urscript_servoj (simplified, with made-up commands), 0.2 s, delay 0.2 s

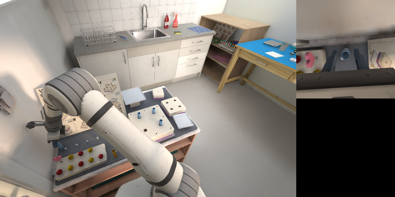R joints -41 45 91 28 34 -73, 504 469 89, -1 35 -94, 100 3 0, 40. Torso joints 508. Base. Camera 1 121 744, 68 -26 -69, -36 -93 0
servoj([-0.7207, 0.7776, 1.5906, 0.4921, 0.5995, -1.2669])
rq_move(161)
set_torso([0.508])
set_base([0.000, 0.000, 0.0000])

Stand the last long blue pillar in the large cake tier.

servoj([-0.7206, 0.7770, 1.5894, 0.4908, 0.6014, -1.2654])
rq_move(219)
